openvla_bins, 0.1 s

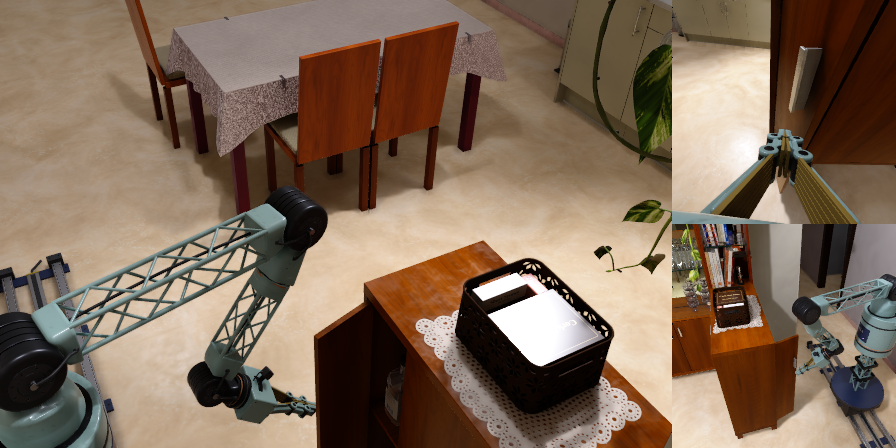R -75 508 1969, 71 34 62, 35 59 -72, 0. Camera 2344, 0 -77 -63

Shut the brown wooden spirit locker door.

128 128 128 128 128 128 0
